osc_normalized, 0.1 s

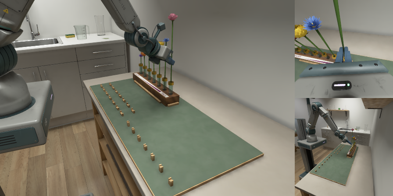R 678 90 1031, 76 31 -58, 38 -93 0, 4. Base. Camera 312 -679 1273, 28 85 -44, 95 -32 -2

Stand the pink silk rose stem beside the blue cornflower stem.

[-0.001, 0.000, -0.084, 0.000, 0.000, 0.000, 0.89, 0.000, 0.000, 0.000]
